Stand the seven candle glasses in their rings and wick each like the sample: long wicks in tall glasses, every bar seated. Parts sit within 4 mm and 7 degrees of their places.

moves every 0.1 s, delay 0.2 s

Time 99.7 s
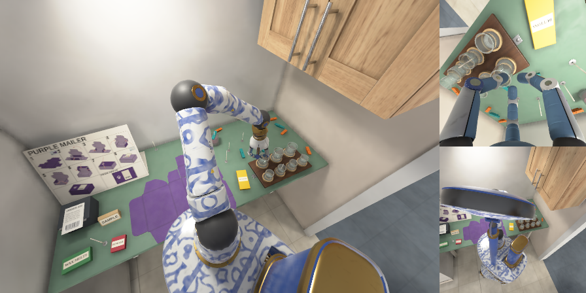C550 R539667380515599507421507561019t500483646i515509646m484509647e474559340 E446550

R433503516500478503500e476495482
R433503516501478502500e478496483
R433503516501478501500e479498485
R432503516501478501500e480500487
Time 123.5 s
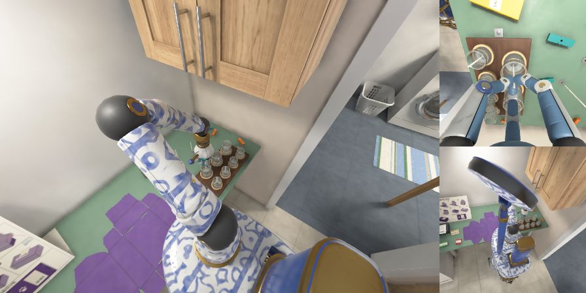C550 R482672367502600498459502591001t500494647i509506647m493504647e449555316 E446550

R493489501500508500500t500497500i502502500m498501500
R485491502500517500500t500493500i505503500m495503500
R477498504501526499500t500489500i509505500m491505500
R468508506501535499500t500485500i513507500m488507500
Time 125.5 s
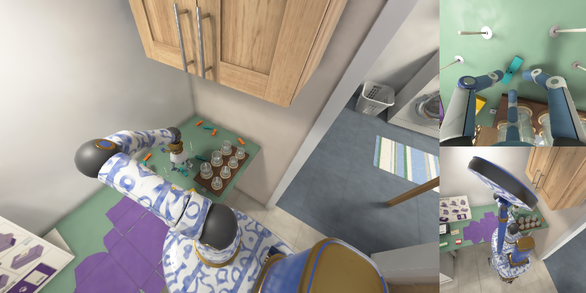C550 R448691373500600501576499565039t500473647i524514647m476514647e425582310 E446550

R500513500
R500507500
hold
R501500500500501500500
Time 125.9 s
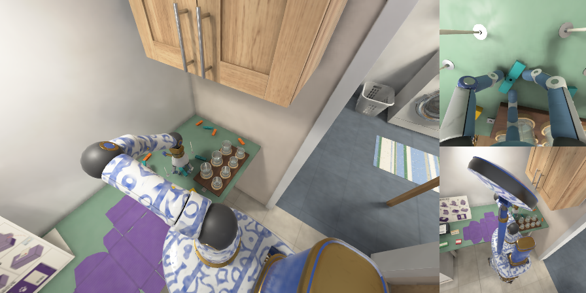C550 R449697373501600501576499565039t500473647i524514647m476514647e424586312 E446550

hold
hold
Rt500504500i497498500m504498500
Rt500506500i495497500m506497500
Rt500506500i495497500
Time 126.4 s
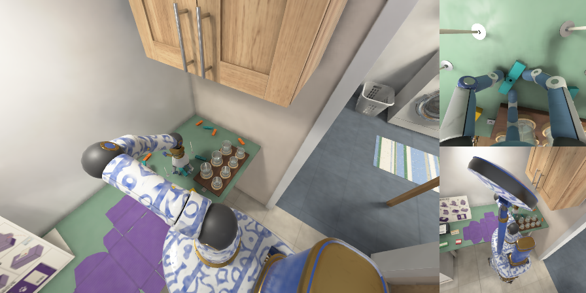C550 R449697373501600501577499564039t500473647i524514647m476514647e424586312 E446550

Rt500506499i495497499m506497499
Rt500506499i495497499m506496499
Rt500501500i495497500m501499500
hold
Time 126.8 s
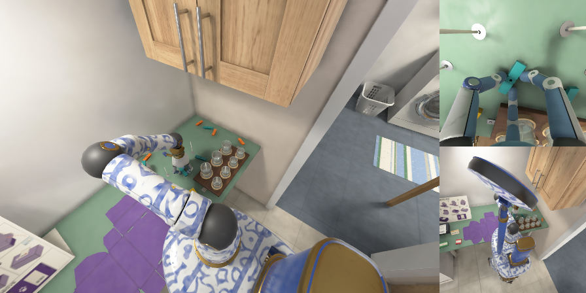C550 R449697373501600501577499564026t500480647i519511647m482511647e424586312 E446550

Ri495496499
Rt500501499i494496499m500499499
Ri494496499
Rt500503499i498498499m502498499
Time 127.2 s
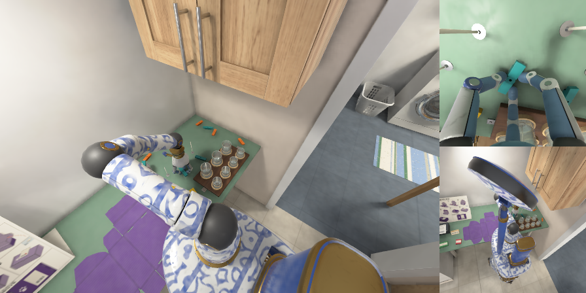C550 R449697373501600501577499564024t500479648i515510647m483511647e424586312 E446550

Rt500507498i495496497m506496498
Ri495495496m507496497
R500497500m505497498
R500494500m502498499
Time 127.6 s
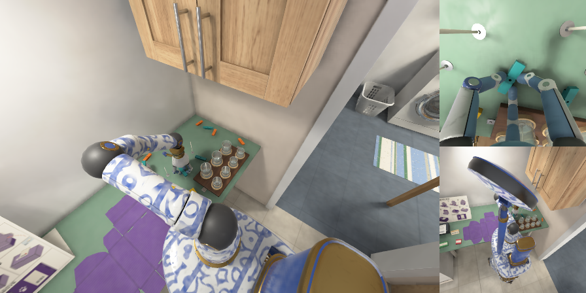C550 R449697373501600501577499564019t500479647i512510647m486509646e424586312 E446550

R501487500500502500500
R504479499500505500500
R512467497500514501500
R522457496500524501500t500507497i498494498m501497499e507476489
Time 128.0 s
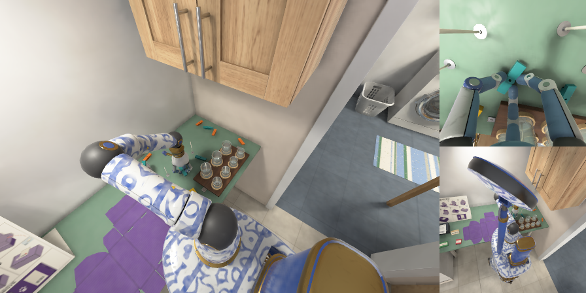C550 R449692373500600501579499561018t500479647i511509646m487509645e425582311 E446550

R532455494500535501500e508478490
R538458493500542501500e508481493
R542464492500546501500e509484498
R542470492499547501500e508489502
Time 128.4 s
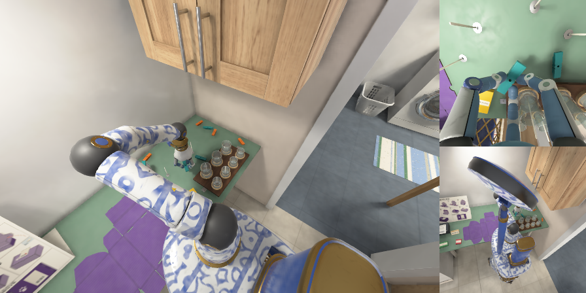C550 R459676371499600502596501528018t500479647i511509646m487508645e428572307 E446550

R540475493499545501500e507494505
R536480493499540501500i498493498m500498500e505497507
R528485494499530501500e504498507
R519490497499521501500
